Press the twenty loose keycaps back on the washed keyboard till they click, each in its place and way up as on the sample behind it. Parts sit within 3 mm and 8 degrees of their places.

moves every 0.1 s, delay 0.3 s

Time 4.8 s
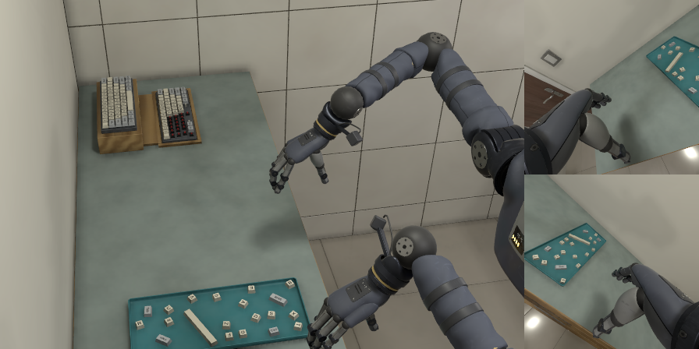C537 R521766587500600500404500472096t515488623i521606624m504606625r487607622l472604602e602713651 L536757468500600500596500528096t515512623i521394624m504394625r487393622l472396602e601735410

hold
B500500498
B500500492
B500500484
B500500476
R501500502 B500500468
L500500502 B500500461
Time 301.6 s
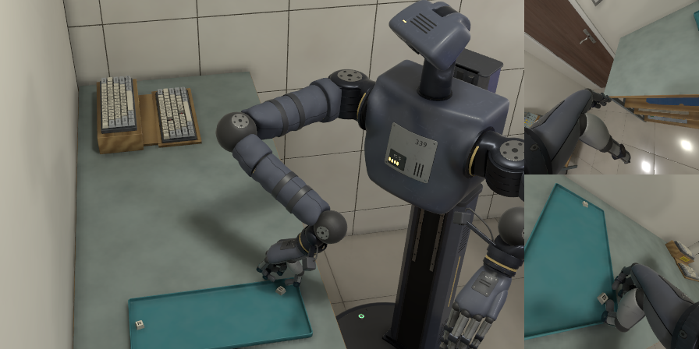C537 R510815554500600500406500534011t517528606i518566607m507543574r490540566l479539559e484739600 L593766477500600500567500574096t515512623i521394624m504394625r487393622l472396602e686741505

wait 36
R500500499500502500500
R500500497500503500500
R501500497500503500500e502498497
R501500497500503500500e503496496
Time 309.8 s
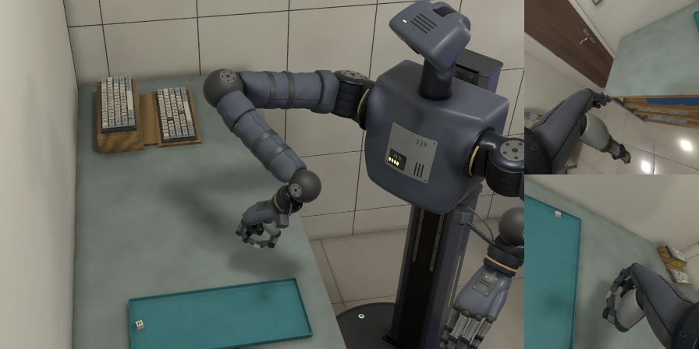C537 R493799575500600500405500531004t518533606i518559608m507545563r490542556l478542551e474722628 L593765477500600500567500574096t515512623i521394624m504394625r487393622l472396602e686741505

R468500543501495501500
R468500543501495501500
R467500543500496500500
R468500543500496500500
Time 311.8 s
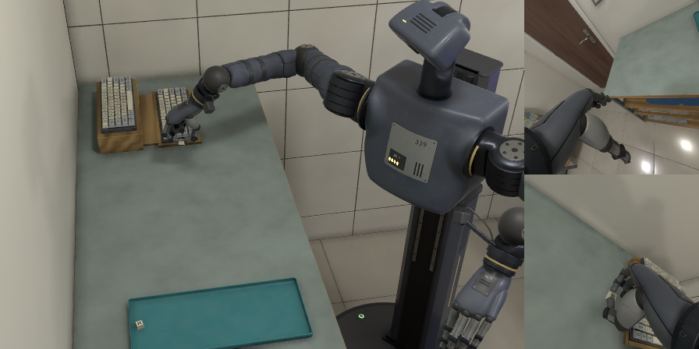C537 R441798680500600500400500494004t518533606i518559608m507545563r490543556l478542551e533759724 L593765477500600500567500574096t515512623i521394624m504394625r487393622l472396602e686741505

R494501554500495501500e509502501
R494503553500495500500e503502500
R494506552501495500500e498503499
R494512551501495500500
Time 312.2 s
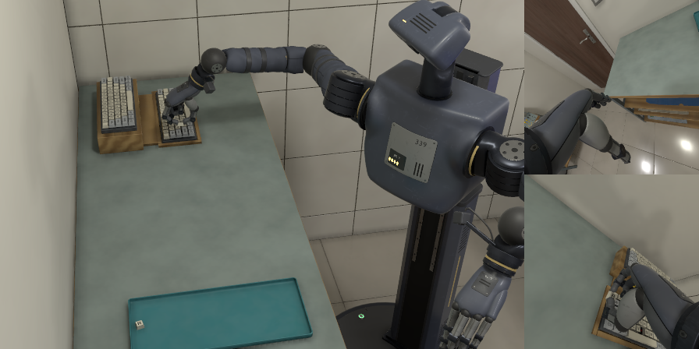C537 R438798704500600500401500487004t518533606i518559608m507545563r490543556l478542551e540760725 L593765477500600500567500574096t515512623i521394624m504394625r487393622l472396602e686741505

R494519549500496500500
R495523544500496500500
R495524539501496500500
R497520529501497500500
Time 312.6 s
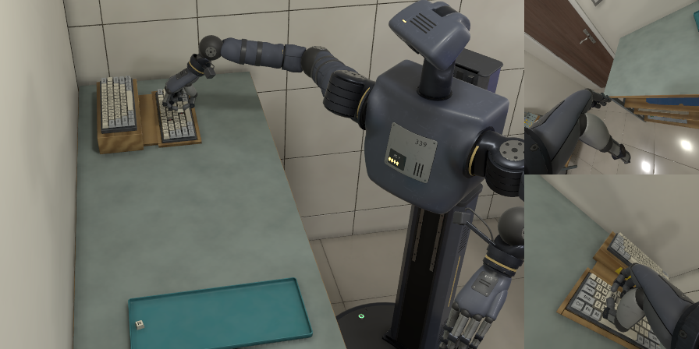C537 R436803726500600499402500480004t518533606i518559608m507545563r490543556l478542551e537762725 L593765477500600500567500574096t515512623i521394624m504394625r487393622l472396602e686741505

R498513518
R499506509
R500501503
hold
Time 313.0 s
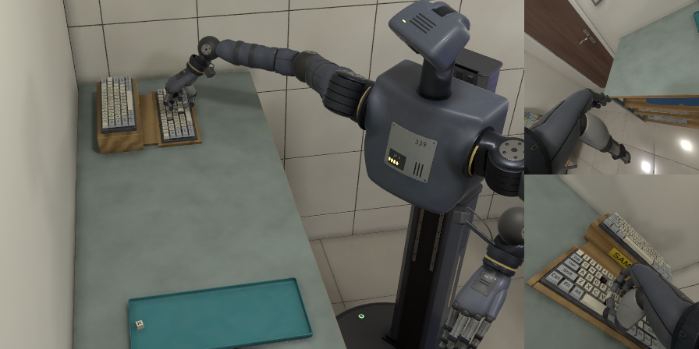C537 R434812740500600499403500476004t518533606i518559608m507545563r490543556l478542551e532764723 L592765477500600500567500574096t515512623i521394624m504394625r487393622l472396602e686741505

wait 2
R501502501500499500500
R502504501
R501505500
R500505500
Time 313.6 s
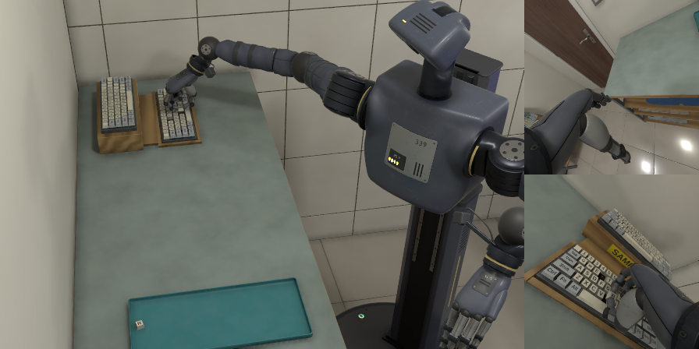C537 R434812740500600500403500476004t518533606i518559608m507545563r490543556l478542551e531764722 L593765477500600500567500574096t515512623i521394624m504394625r487393622l472396602e686741505

R500505500
R500504500
hold
Rt501505498i501495498
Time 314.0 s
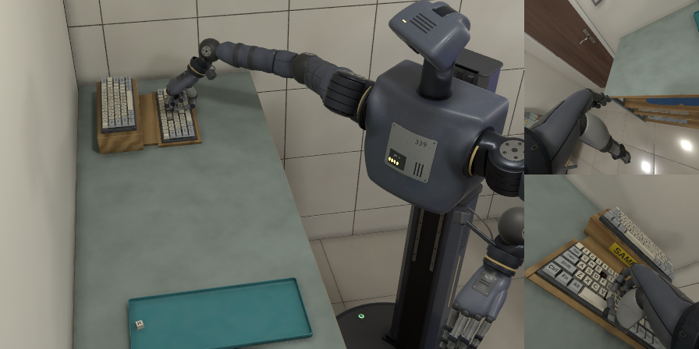C537 R435814741500600500403500475004t518533606i518559608m507545563r490543556l478542551e531765722 L593765477500600500567500574096t515512623i521394624m504394625r487393622l472396602e686741505

R500500500t500502499i500498499
Rt500499500i500501500
Rt500498500i500502500
hold
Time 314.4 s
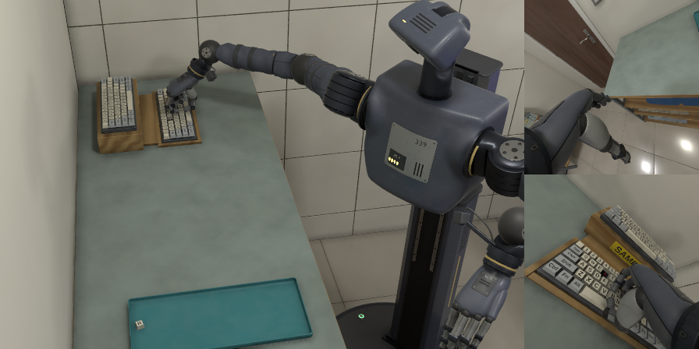C537 R435815741500600500403500475004t518533606i518559608m507545563r490543556l478542551e531765722 L593765477500600500567500574096t515512623i521394624m504394625r487393622l472396602e686741505

Rt500499500i500502500m500499502r500499502l500499501
hold
Rt500501500l500500501
Rm500500504r500500502l501499502
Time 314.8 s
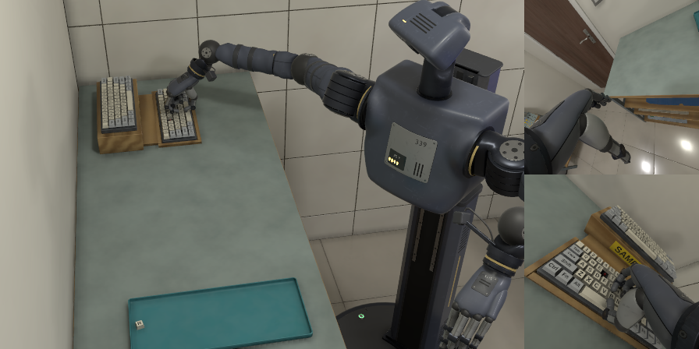C537 R435815741500600500403500475007t518531606i518561608m507545563r490543556l478542551e531765722 L593765477500600500567500574096t515512623i521394624m504394625r487393622l472396602e686741505

Rl501499502
Rr500500502
R500499500m500500503r500499503l500499503
R500492498m500499504r500498503l500499504
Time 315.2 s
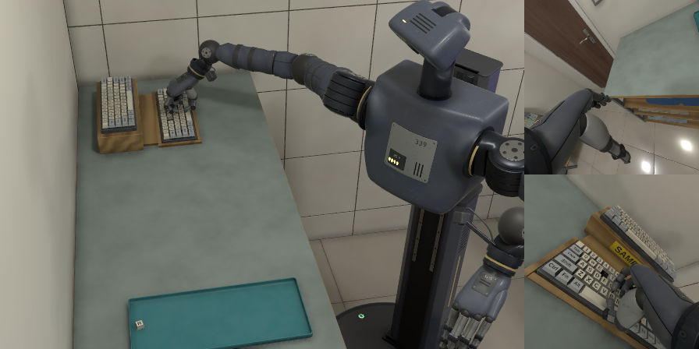C537 R435815741500600500403500475006t518532606i518562608m507544567r490542559l479540553e531765722 L593765477500600500567500574096t515512623i521394624m504394625r487393622l472396602e686741505

R500485493m500499505r500498503
R500484477500499500500r500500502
R500487460t499496500i499504500r500500502l501500502
R500490451500499500500r500500502e511500502
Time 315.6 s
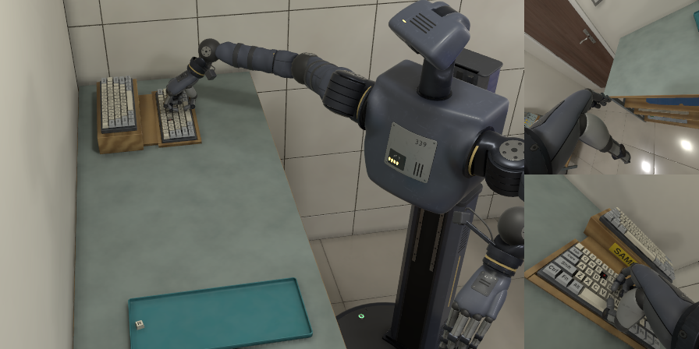C537 R435812739500600500403500475005t518532606i518562608m507543572r490540563l478539557e532764723 L593765477500600500567500574096t515512623i521394624m504394625r487393622l472396602e686741505

R500493448500499500500t500497500m499501501r500500502
R499496447l500500501
R499499447499499500500
R499499446499498500500e494500499
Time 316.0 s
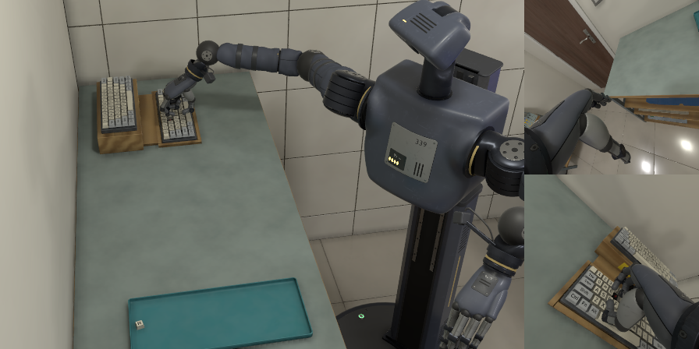C537 R434807719500600500404500473011t517528606i517566608m506543574r490540565l479539559e536763724 L593765477500600500567500574096t515512623i521394624m504394625r487393622l472396602e686740505

R499499446500498500500e490500498
R499500446e486498497
R499500447500499500500e485497497
R499500447e480496495
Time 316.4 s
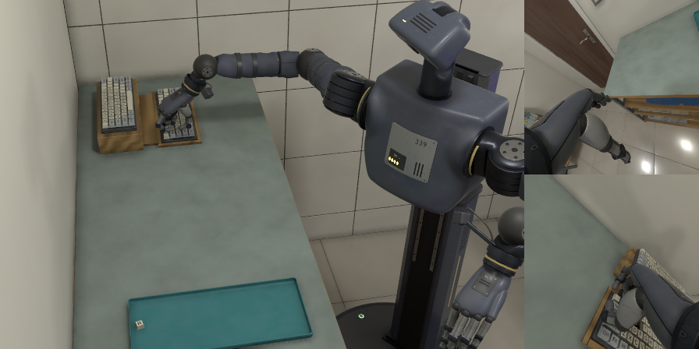C537 R434807696500600500404500471012t517528606i517566608m506544574r490540566l479539560e534762724 L593765477500600500567500574096t515512623i521394624m504394625r487393622l472396602e686741505

R499500447499499500500e478496494
R499500446499498500500e474494492
R499500446e471493490
R499499447500499500500e468492487
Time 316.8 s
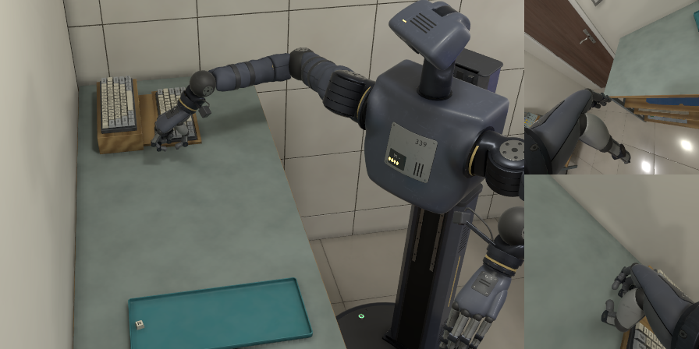C537 R433807669500600500405500470012t517528606i517566608m506544574r490540566l479539560e525760722 L593765477500600500567500574096t515512623i521394624m504394625r487393622l472396602e686741505

R499499447500499500500
R499500447
R499500447500499500500
R499499447e459471472
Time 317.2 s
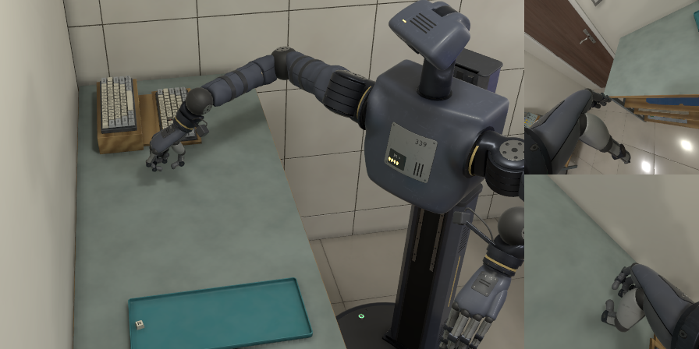C537 R433807648500600500405500468012t517528606i517566608m506544574r490540566l479539560e511756716 L593765477500600500567500574096t515512623i521394624m504394625r487393622l472396602e686741505

R499500446499499500500e460470467
R500501446499498500500e463476463
R499499447e465480460
R499499447500499500500e469485456 Le500500500
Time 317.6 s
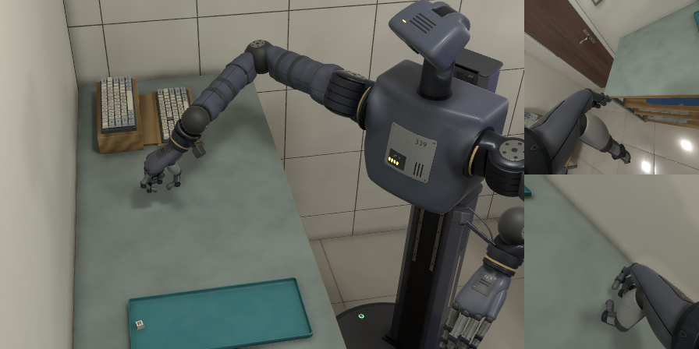C537 R432807625500600500406500467012t517528606i517566608m506544574r490540566l479539560e493744704 L593765477500600500567500574096t515512623i521394624m504394625r487393622l472396602e686741505

R499500446e472488454
R499500446500499500500
R499499447
R499499447499498501500
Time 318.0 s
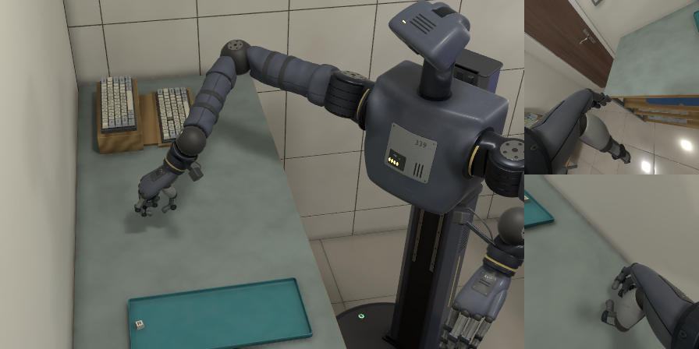C537 R432807601500600500406500465012t517528606i517566608m506544574r490540566l479539560e479737684 L593765477500600500567500574096t515512623i521394624m504394625r487393622l472396602e686740505

R500499447
R500500447500499500500e491494449
R499500447500499500500e494496446
R498500447e498499449
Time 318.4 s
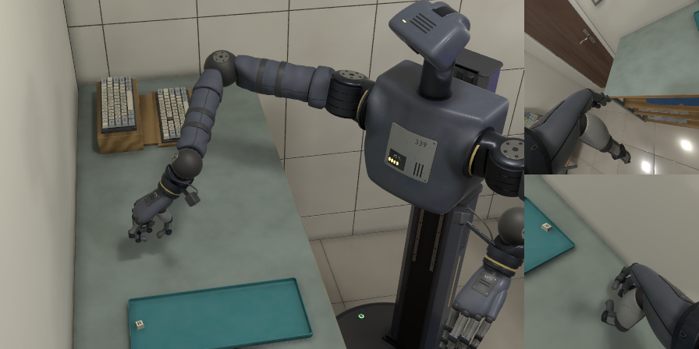C537 R432807577500600500407500463012t517528606i517566608m506544574r490540566l479539560e471735662 L593765477500600500567500574096t515512623i521394624m504394625r487393622l472396602e686740505

R499501447500499500500e501503447
R500504447500498501500e505505448 Le500501500
R500508448e509508448
R499512452
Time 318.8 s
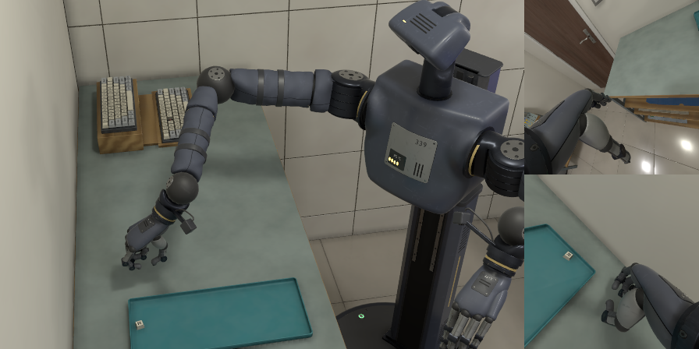C537 R431807553500600500408501462012t517528606i517566608m506544574r490540566l479539560e470734639 L593765477500600500567500574096t515512623i521394624m504394625r487393622l472396602e686740505

R499513456499499500500
R499511467
R499507480
R499503491
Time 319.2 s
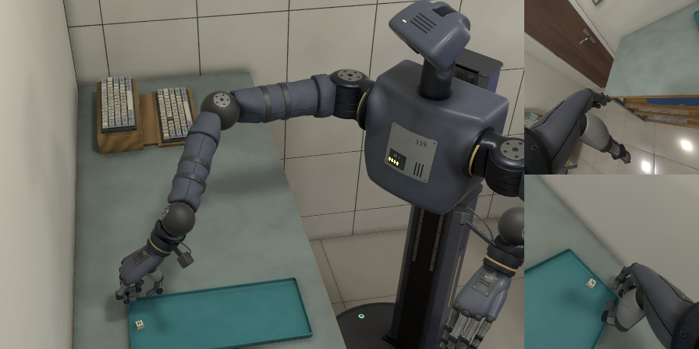C537 R431813530500600500409500460012t518528606i517566608m506544574r490540566l479539560e475740616 L593766477500600500567500574096t515512623i521394624m504394625r487393622l472396602e686740505

hold
R499500500
hold
R500500500
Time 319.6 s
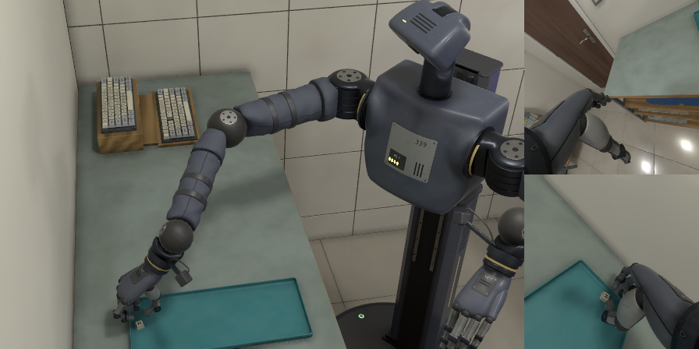C537 R431814526500600500409500460012t518528606i517566608m506544574r490540566l479539560e478743610 L593765477500600500567500574096t515512623i521394624m504394625r487393622l472396602e686740505

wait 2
R502504501499500505500
R503508502497500509500
R503510501496500509500
R501510501496500507500
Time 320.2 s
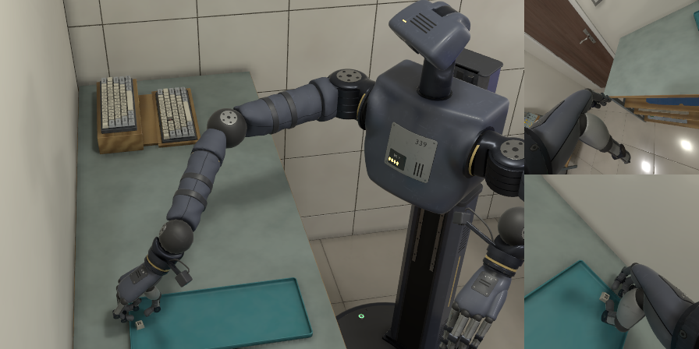C537 R431815526497600499409497460012t518528606i517566608m506544574r490540566l479539560e478743611 L593765477500600500567500574096t515512623i521394624m504394625r487393622l472396602e686740505

R500508500498500504500
R500506500
R502505500
R502503502
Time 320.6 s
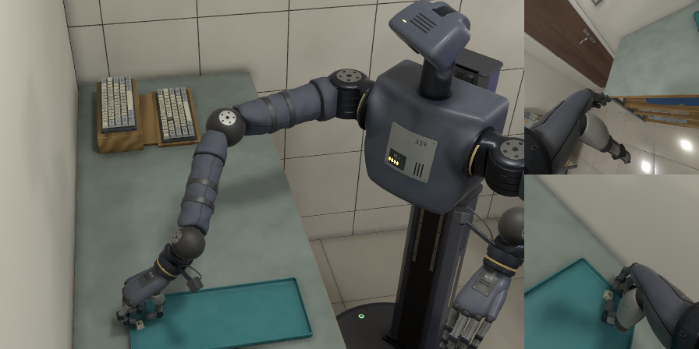C537 R431819526486599494410485460012t518528606i517566608m506544574r490540566l479539560e477744612 L593765477500600500567500574096t515512623i521394624m504394625r487393622l472396602e686740505

R503501502e500495501
R503500502e500495501
R504500502 Le499501500
R505500502
